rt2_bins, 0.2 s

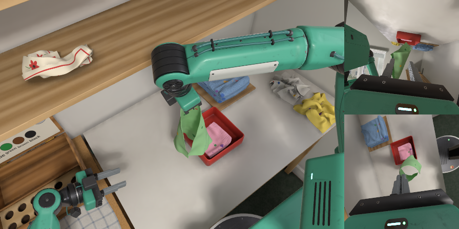R 477 55 417, 18 -29 -94, -98 4 -20, 2. L 485 317 208, -4 -94 -34, 100 -4 -1, 40. Base. Camera 134 279 938, 52 -26 -81, -53 -84 -7

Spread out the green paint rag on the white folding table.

0 128 128 128 128 128 128 255 128 128 128 128 128 128 162 128 128 128
